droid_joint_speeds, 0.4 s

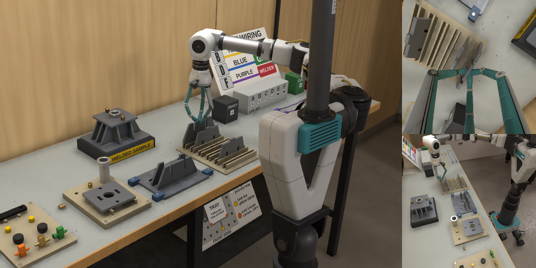R joints 97 37 -89 72 -89 94 -151, 644 -186 88, 0 0 -100, 100 9 0, 2, tips 0 -11 198, 4 5 197, -4 4 197. Torso joints 305. Base. Camera -667 916 868, 69 -58 -44, -64 -77 2

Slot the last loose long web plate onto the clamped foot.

[0.16, -0.03, 0.06, -0.04, 0.07, 0.18, 0.01, 0.85, 0.000, 0.000, 0.000, 0.000, 0.000, 0.000, 0.000, 0.000, 0.000, 0.000, 0.000, 0.000, 0.000]
